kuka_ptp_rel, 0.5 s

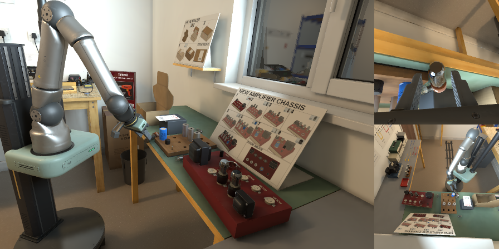R joints -3 12 -2 137 69 42 48, 411 145 41, 17 62 -77, -97 26 0, 42. Torso joints 369. Base. Camera 818 -646 411, -24 91 -33, 96 28 6

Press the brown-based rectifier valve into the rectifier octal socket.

PTP_REL {A1 -0.24, A2 0.79, A3 0.44, A4 0.10, A5 1.33, A6 -0.69, A7 -1.04}
